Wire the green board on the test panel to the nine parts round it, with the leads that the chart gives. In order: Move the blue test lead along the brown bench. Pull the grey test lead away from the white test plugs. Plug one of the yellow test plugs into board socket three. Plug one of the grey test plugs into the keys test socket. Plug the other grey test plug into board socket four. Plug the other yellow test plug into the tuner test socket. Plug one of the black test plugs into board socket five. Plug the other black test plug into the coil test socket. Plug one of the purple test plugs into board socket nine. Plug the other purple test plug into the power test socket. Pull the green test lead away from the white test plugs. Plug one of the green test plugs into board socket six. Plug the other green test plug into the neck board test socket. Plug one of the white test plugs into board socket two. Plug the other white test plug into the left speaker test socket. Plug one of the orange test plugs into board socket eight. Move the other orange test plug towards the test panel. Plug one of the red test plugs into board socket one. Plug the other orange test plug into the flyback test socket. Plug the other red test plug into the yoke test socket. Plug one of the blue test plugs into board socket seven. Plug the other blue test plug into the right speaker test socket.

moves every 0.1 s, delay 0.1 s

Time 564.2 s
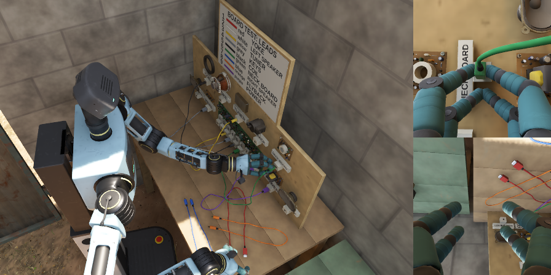C549 R521780355548582531446500584051t519467631i519533631m481533631r481467631e427722303 L559772451600498495502600502006t518509629i519487631m481497630r481506630e436778489

L501500500t500478487i500537475m500534473r500466474
Lt500483492i500529483m500527481r500473482
L502499501t500489496i500521490m500519489r500481489
L502499502t500490496i500520491m500518490r500482490
Lt500486494i500524488m500522486r500478487
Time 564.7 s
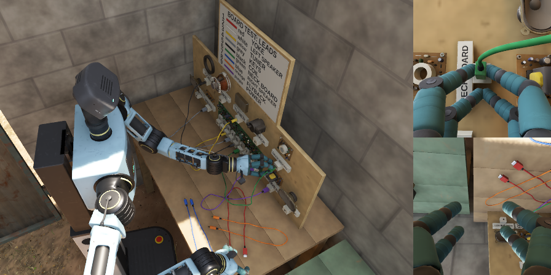C549 R521780354548582531446500584051t519467631i519533631m481533631r481467631e427722303 L559773450600498495502600502007t518510630i519487631m481496630r481507630e436778489

L501500503t500483492i500528485m500526483r500474484
Lt500480490i500531482m500529479r500471480
L501500504t500478488i500534478m500532475r500468476
L502500504t500476485i500538474m500535471r500465472
Lt500475485i500539472m500536470r500464471
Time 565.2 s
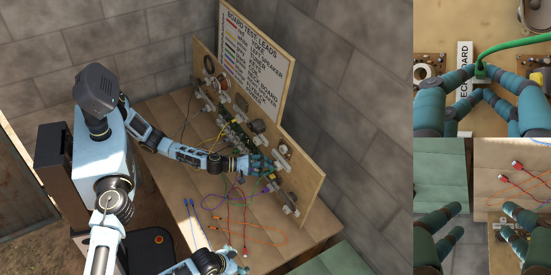C549 R520780354548582531446500584051t519467631i519533631m481533631r481467631e427722303 L559773450600498494502600502006t518509630i519487631m481497630r481506630e436778489

L503500504
hold
L503499504500501500500
L502499504
L502499504500502500500
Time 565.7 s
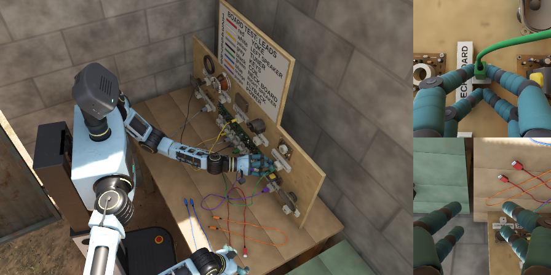C549 R520780354548582531446500584051t519467631i519533631m481533631r481467631e427722303 L560773450600498493502600502006t518509629i519487631m481497630r481506630e437778489

hold
L502500503500501500500
hold
hold
hold
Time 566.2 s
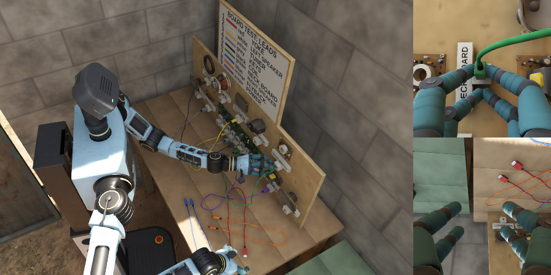C549 R520780354548582531446500584051t519467631i519533631m481533631r481467631e427722303 L560773450600498491503600502006t518509629i519487631m481497630r481506630e437777490

L500500503
hold
L500499503
L499499502
hold
L499498501
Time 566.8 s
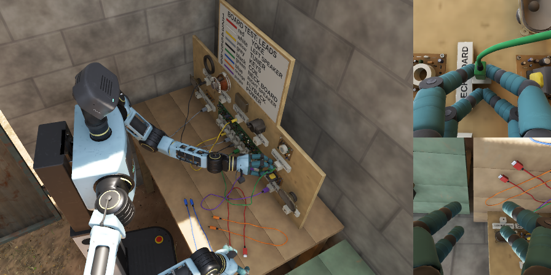C549 R521780354548582531446500584051t519467631i519533631m481533631r481467631e427722303 L559773450600498491502600502006t518509629i519487631m481497630r481506630e437778490

L499499500
L500499500
L499500499
L499501499
L499501500
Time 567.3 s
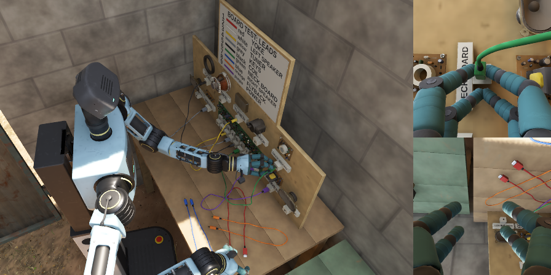C549 R521780354548582531446500584051t519467631i519533631m481533631r481467631e427722303 L559773450600498492502600503006t518509629i519487631m481497630r481506630e436778490

L500500501t500481490i500534479m500530477r500469478
L501499502t500486494i500526486m500523485r500477486
L502499502t500490496i500520490m500518489r500482490
Lt500488495i499522489m500520488r500480489
L502499503t500485493i499526486m500524485r500476486
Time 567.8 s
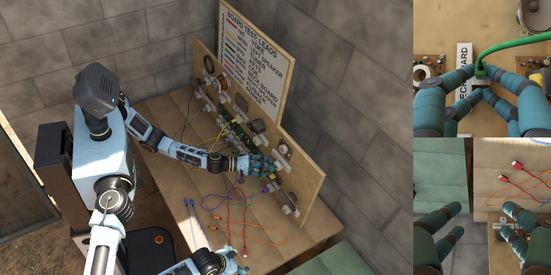C549 R520780354548582531446500584051t519467631i519533631m481533631r481467631e427722303 L560773450600498492502600502007t518510630i519487631m481496630r481507630e437778490

Lt500482491i499530483m500527481r500472482
L502499502t500480489i499533479m500531477r500469478
L502499502t500477487i499536476m500533474r500466475
Lt500475485i499539472m500536470r500463471
L503499503
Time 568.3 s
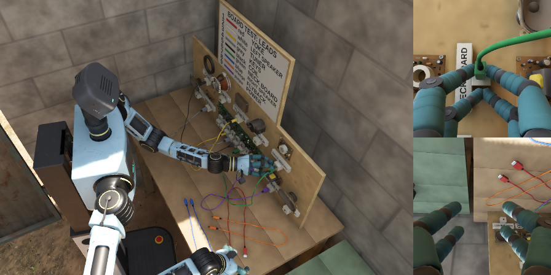C549 R520780354548582531446500584051t519467631i519533631m481533631r481467631e427722303 L560773450600498491502600502006t518509629i519487631m481497630r481506630e437777490

L503499503500500500500
Lr500464471
L503499504500501500500
hold
L502499503500502500500
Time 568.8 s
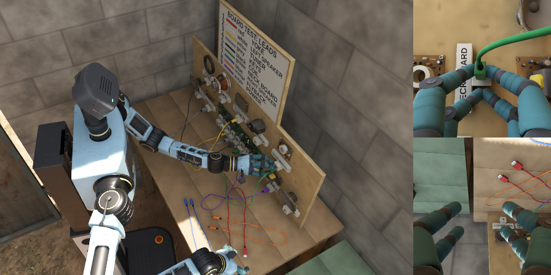C549 R520780354548582531446500584051t519467631i519533631m481533631r481467631e427722303 L560773450600498490502600502006t518509629i519487631m481497630r481506630e437777490

hold
L502499503500502499500
hold
L502500503499502500500
hold
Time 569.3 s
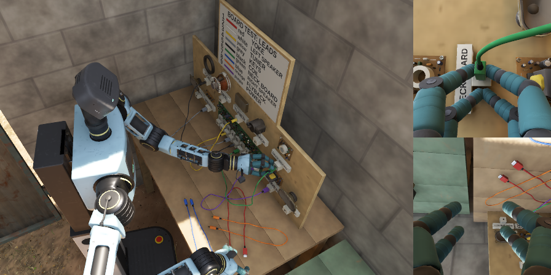C549 R520780354548582531446500584051t519467631i519533631m481533631r481467631e427722303 L560773450599497488503600502006t518509629i519487631m481497630r481506630e437777491

L499500501500500500500
hold
hold
L500499501
hold
hold
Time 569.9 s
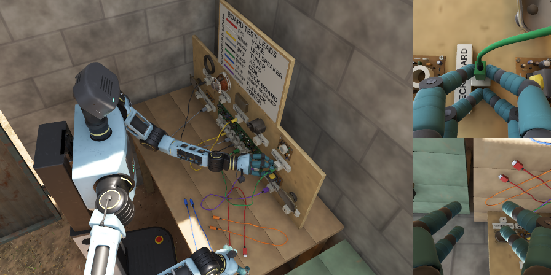C549 R521780354548582531446500584051t519467631i519533631m481533631r481467631e427722303 L560773450599497487503600502006t518509629i519487631m481497630r481506630e437777491

L501499501500496500500
L502499501500491501500
L504499503500490501500
L507499505
L508500506
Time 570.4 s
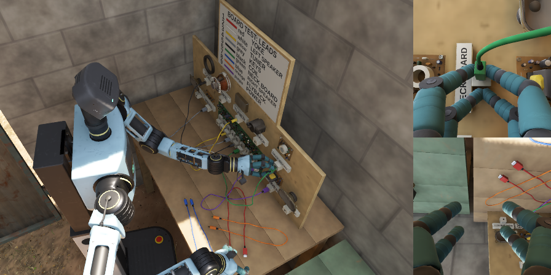C549 R520780354548582531446500584051t519467631i519533631m481533631r481467631e427722303 L560773450600498494502600502006t518509629i519487631m481497630r481506630e437777488

hold
L504500505
L500500503
L498500502
L496500500
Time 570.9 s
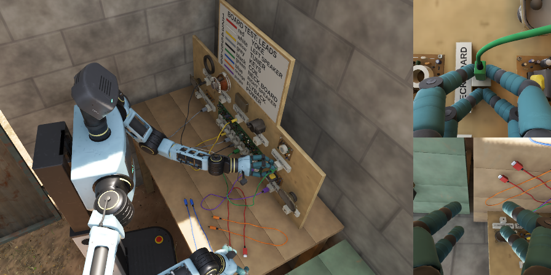C549 R520780354548582531446500584051t519467631i519533631m481533631r481467631e427722303 L561773450600498496502600502006t519509629i519487631m481497630r481506630e437777487

L496500500
hold
hold
hold
L491499497
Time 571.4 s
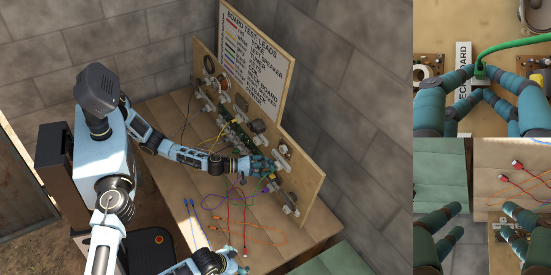C549 R521780355548582531446500584051t519467631i519533631m481533631r481467631e427722303 L560773450600498497502600502006t518509629i519487631m481497630r481506630e437778486

L485499496
L476498499t501476486i499540471
L472497505
L477497507t500479488i499537475m500533474r500467475
Lt500476486i499539471m500536470r500464471
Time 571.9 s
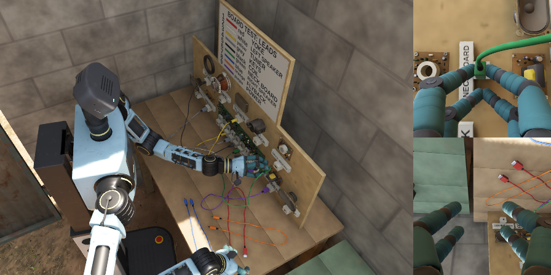C549 R521780354548582531446500584051t519467631i519533631m481533631r481467631e426722303 L553773450600499497501600502006t519509629i519487631m481497630r481506630e432780488

Li499539471
Lt500481490i499534479m500531477r500469478
Lt500486494i499526486m500523485r500477486
Lt500490496i499521490m500518489r500482490
Li499520490
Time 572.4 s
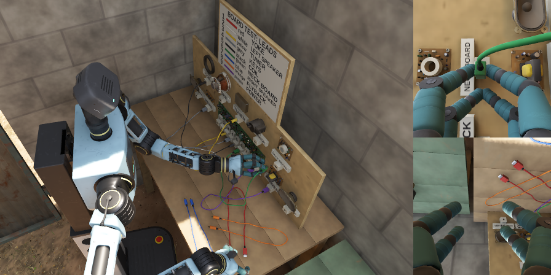C549 R521780354548582531446500584051t519467631i519533631m481533631r481467631e427722303 L551773450600498496502600502007t519510630i519487631m481496630r481506630e429781489

Li499520490
Li499520490
Li499520490
Li499520490
Li499520490
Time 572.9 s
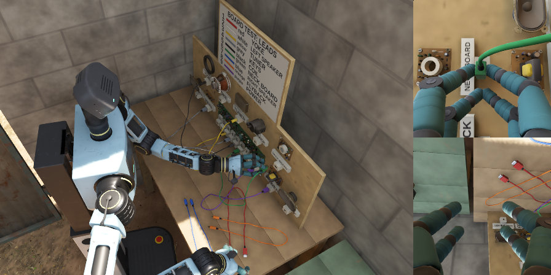C549 R521780354548582531446500584051t519467631i519533631m481533631r481467631e427722303 L551773451600498496502600502007t519510630i519487631m481496630r481506630e429781489

L502499501499504499500i499520490
L508500500498509499500i499520490
L513501499498514498500i499520490
L516501499498517498500i499520490
L514501500498515498500t500486493i499524487m500522486r500478487
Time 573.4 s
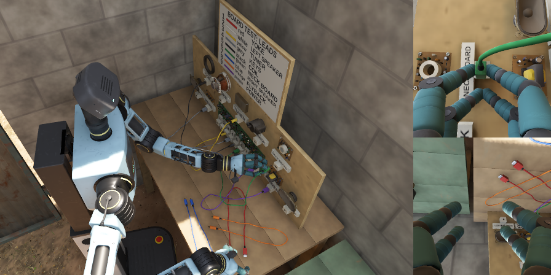C549 R521780354548582531446500584051t519467631i519533631m481533631r481467631e427722303 L554773450599497490503600501007t519510630i519487631m481496630r481506630e431780492

L510501501t500483492i499528485m500526483r500474484
L505500502t500481490i499532481m500529479r500471480
L503499502500502500500t500486494i499524488m500522487r500479488
L502499502t500489495i499520490m500518489r500482490
L502499502i499520491
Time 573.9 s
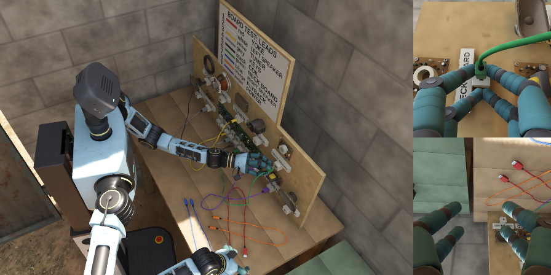C549 R521780354548582531446500584051t519467631i519533631m481533631r481467631e427722303 L558773450597495477505600499007t519510630i519487631m481496630r481506630e435778495

Li499520491
Li499520491
Li499520490
Li499520490
Li499520490
Li499520491
Li499520491
Li499520491
Li499520491
L499499502i499520491
L500499502i499520491
L501499503i499520491
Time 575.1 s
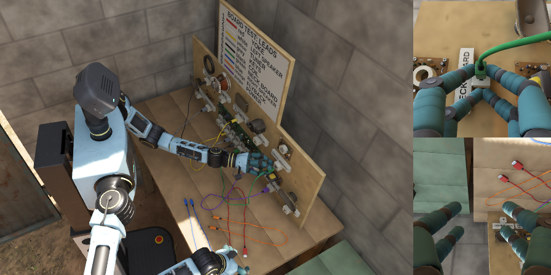C549 R521780354548582531446500584051t519467631i519533631m481533631r481467631e427722303 L559773450597496476504600499007t519510630i519487631m481496630r481506630e436778495

L502499503i499520491
L502499503i499520491
L502499502i499520491
L502499502i499520491
L503499503
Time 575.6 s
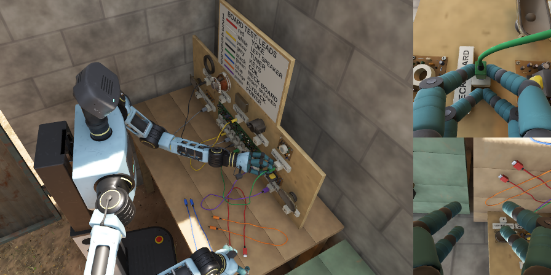C549 R521780354548582531446500584051t519467631i519533631m481533631r481467631e427722303 L560773451597496476504600499007t519510630i519487631m481496630r481506630e436777495

Lt500487494i499522489m500520488r500480489
L501500502t500484492i499526486m500524484r500476485
Lt500482490i499530483m500528481r500472482
L501500502t500479488i499533479m500531477r500469478
L500499502t500477487i499536476m500534474r500466475
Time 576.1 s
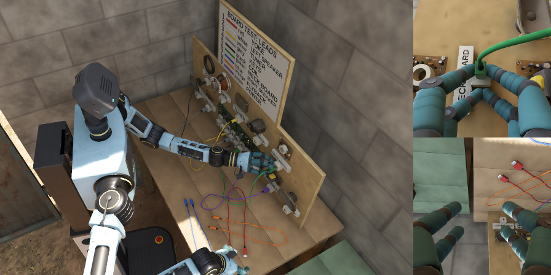C549 R520780354548582531446500584051t519467631i519533631m481533631r481467631e427722303 L560773451597496476504600499007t519510630i519487631m481496630r481506630e437777495

L499499501t500475485i499539472m500536470r500464471
Li499539472
L499498500i499539472
L499499499t500476485i499539472
L499499500
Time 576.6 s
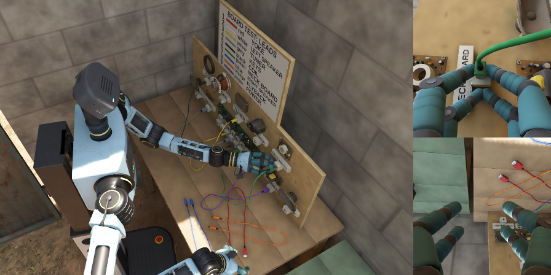C549 R521780354548582531446500584051t519467631i519533631m481533631r481467631e427722303 L560773451597496476504600499006t519509629i519487631m481497630r481506630e437777495

L500499501t500478488i499536476m500533474r500467475
L501499501t500484492i499529483m500526482r500474483
Lt500489496i499521490m500518489r500482490
L501499502t500488495i499522489m500520488r500480489
L501499502t500485493i499526486m500524485r500476485
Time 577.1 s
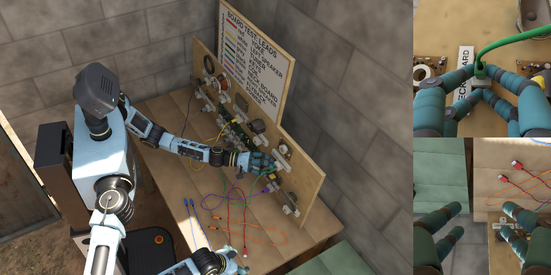C549 R521780354548582531446500584051t519467631i519533631m481533631r481467631e427722303 L560773451597496476504600499006t519509629i519487631m481497630r481506630e437777495

Lt499482490i499530483m500527481r500472482
Lt499479488i499533479m500531477r500469478
L500501501t499477487i500536476m500533474r500466475
L499500502t500476486i500539472m500536470r500464471
L500500502
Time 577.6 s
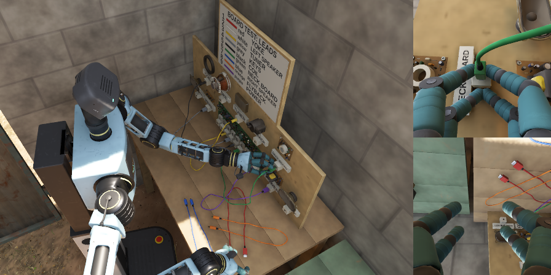C549 R521780354548582531446500584051t519467631i519533631m481533631r481467631e427722303 L560773451597496476504600499006t519509629i519487631m481497630r481506630e437777495

L501499502
L501499502r500464471
L502499503
L502500503
L500501503
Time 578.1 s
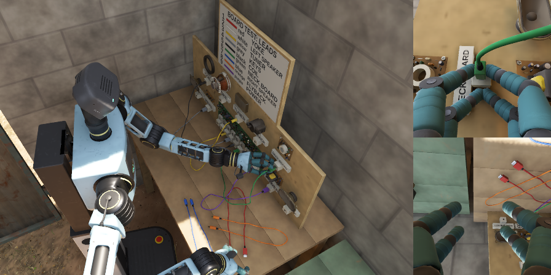C549 R520780354548582531446500584051t519467631i519533631m481533631r481467631e427722303 L560773451597495476504600499006t519509629i519487631m481497630r481506630e437777495

L499500502
L500500502
L501499502
L502499503
hold
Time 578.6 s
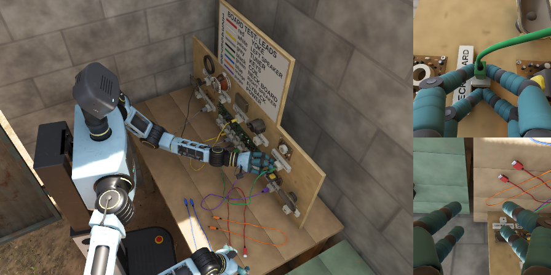C549 R521780354548582531446500584051t519467631i519533631m481533631r481467631e427722303 L560773451597495476504600499006t519509629i519487631m481497630r481506630e437777495

L502500503
L500500504
L500499503
hold
L501499503
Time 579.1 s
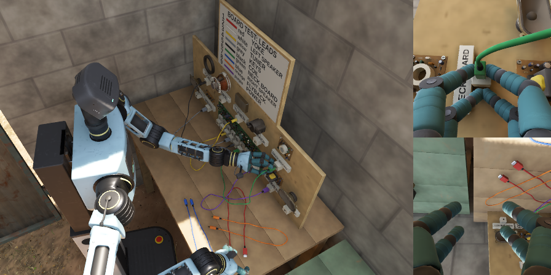C549 R520780354548582531446500584051t519467631i519533631m481533631r481467631e427722303 L560773451597495476504600499006t519509629i519487631m481497630r481506630e437777495

L502499503
L502499504
hold
L501499503
L501499502
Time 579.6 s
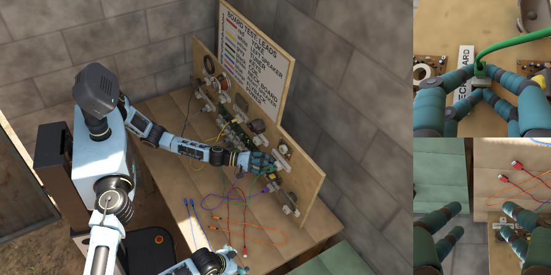C549 R520780354548582531446500584051t519467631i519533631m481533631r481467631e427722303 L560773451597496476504600499006t519509629i519487631m481497630r481506630e437777495

hold
hold
L502499503
L502499503500500500500
hold
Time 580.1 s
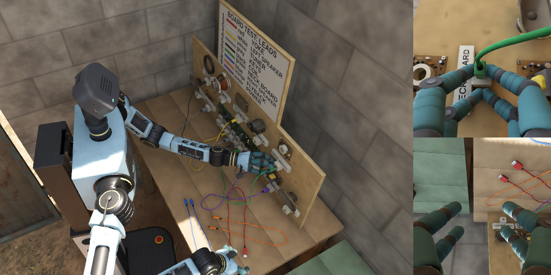C549 R521780354548582531446500584051t519467631i519533631m481533631r481467631e427722303 L560773451597496476504600499006t519509629i519487631m481497630r481506630e437777495

L502500503500501500500
L502501504500502500500
L501502504
L500501504
L499499502
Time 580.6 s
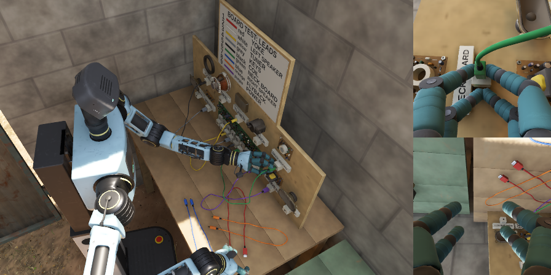C549 R520780354548582531446500584051t519467631i519533631m481533631r481467631e427722303 L561773451596496474504600499006t519509629i519487631m481497630r481506630e437776496

L500498502
L501498502
L502498502
L502499503
L502499503
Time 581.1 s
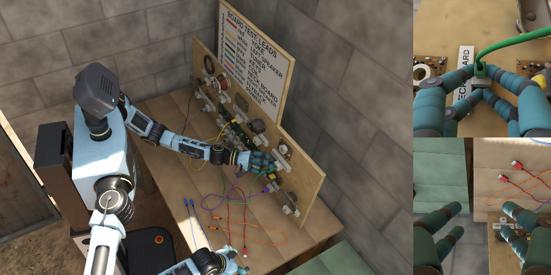C549 R521780354548582531446500584051t519467631i519533631m481533631r481467631e427722303 L561773451596496473504600499006t519509629i519487631m481497630r481506630e437776497

L501498503
L500498502
L501499502
hold
L502499503
hold
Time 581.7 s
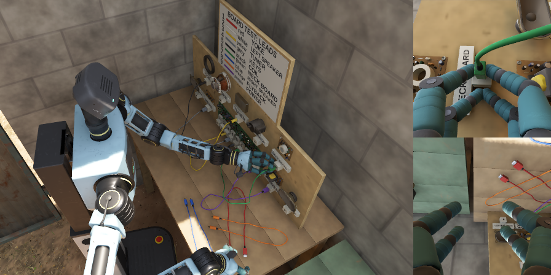C549 R521780354548582531446500584051t519467631i519533631m481533631r481467631e427722303 L561773451596496473504600499006t519509629i519487631m481497630r481506630e438776497

L503499503500500500500
hold
L503499504500501501500
L502499504500502501500
hold
L502500503500502500500t499476486i501539472
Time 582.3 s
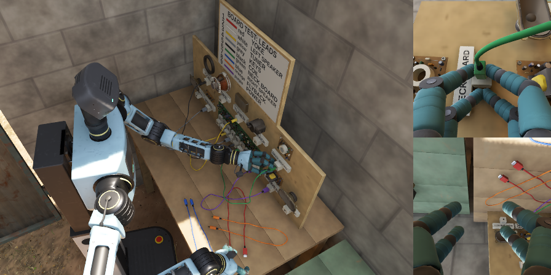C549 R520780354548582531446500584051t519467631i519533631m481533631r481467631e427722303 L561773451596496472504600499006t519509629i519487631m481497630r481506630e438775499

L502500503501502500500
L502500503501502500500i501539471
L501499502
L500500502
hold
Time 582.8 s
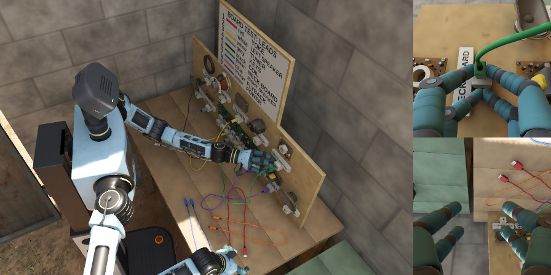C549 R520780354548582531446500584051t519467631i519533631m481533631r481467631e427722303 L561773451595497468503600500006t519509629i519487631m481497630r481506630e439774501

L499499503
L499498502
L499498501
L499498500
L499498499
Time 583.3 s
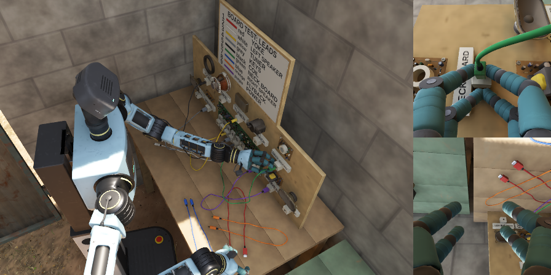C549 R521780354548582531446500584051t519467631i519533631m481533631r481467631e427722303 L561773452595497468503600500006t519509629i519487631m481497630r481506630e439774502

L500498500
L500498501
L501498502
hold
L501498501
hold
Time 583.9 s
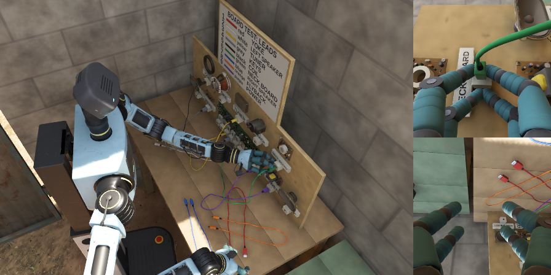C549 R521780354548582531446500584051t519467631i519533631m481533631r481467631e427722303 L561773451595497468503600500006t519509629i519487631m481497630r481506630e439774502

hold
L499499501
hold
L500499502
L501499502
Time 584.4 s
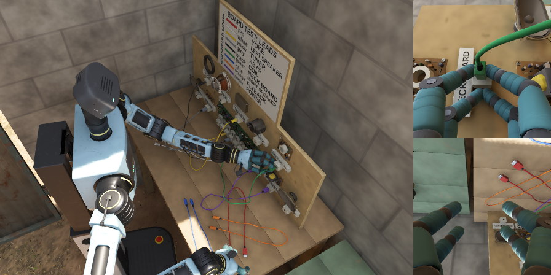C549 R521780354548582531446500584051t519467631i519533631m481533631r481467631e427722303 L561773451595497468503600500006t518509629i519487631m481497630r481506630e439774502

L502499502
hold
L502500502
L501500502
L500501503
hold
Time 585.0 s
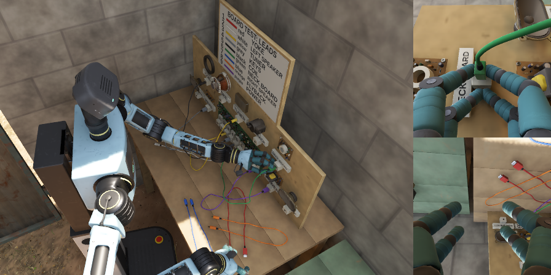C549 R520780354548582531446500584051t519467631i519533631m481533631r481467631e427722303 L561773451595497468503600500006t519509629i519487631m481497630r481506630e439774501

L498500503
hold
L498500503
L497499502
L498498502
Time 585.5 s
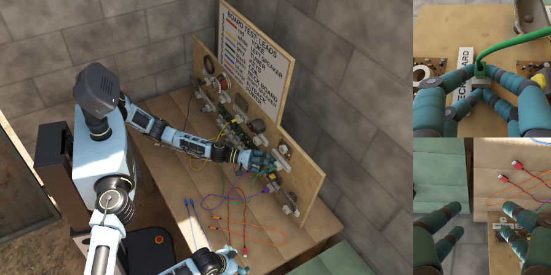C549 R521780354548582531446500584051t519467631i519533631m481533631r481467631e427722303 L561773452595497468503600500006t518509629i519487631m481497630r481506630e439774502

L499498503
L500499503
L501499503
hold
L501499504
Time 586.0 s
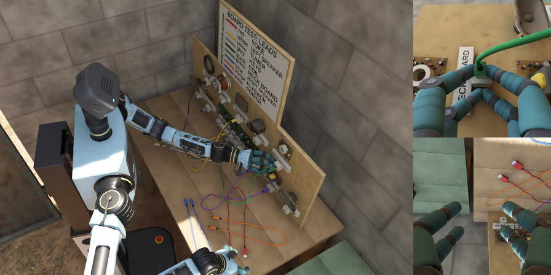C549 R521780354548582531446500584051t519467631i519533631m481533631r481467631e427722303 L561773452595497468503600500006t519509629i519487631m481497630r481506630e439774502

L501498504
L501498503
L500497502
hold
L499497501
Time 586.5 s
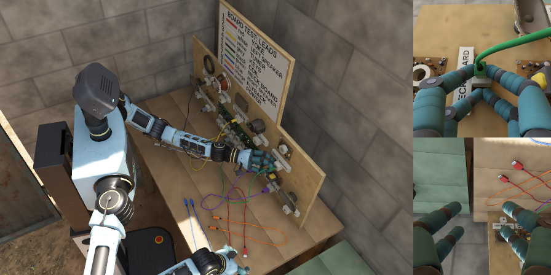C549 R521780354548582531446500584051t519467631i519533631m481533631r481467631e427722303 L561773452595497468503600500006t519509629i519487631m481497630r481506630e439774502

L498497501
L499498501
L500498501
L501499501
hold
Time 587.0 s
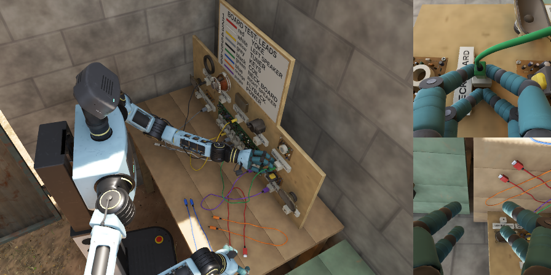C549 R521780354548582531446500584051t519467631i519533631m481533631r481467631e427722303 L561773452595497468503600500006t519509629i519487631m481497630r481506630e439774503

L502499502
L502497502
L501497501
L500497500
L501497500
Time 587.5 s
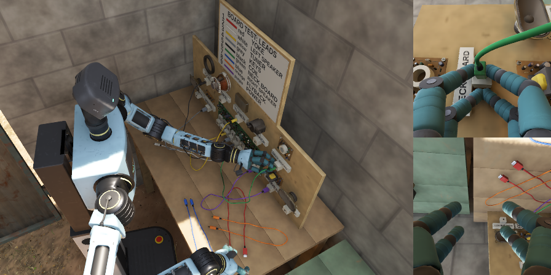C549 R520780354548582531446500584051t519467631i519533631m481533631r481467631e427722303 L561773452595497468503600500006t519509629i519487631m481497630r481506630e439774502

L501498501
L501499502
L502499503
hold
L503499503
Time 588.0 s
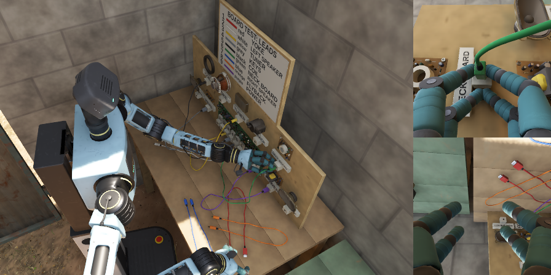C549 R521780354548582531446500584051t519467631i519533631m481533631r481467631e427722303 L561773451595497468503600500006t519509629i519487631m481497630r481506630e439774502

L502499501
L502498500
hold
L501499500
L500500500
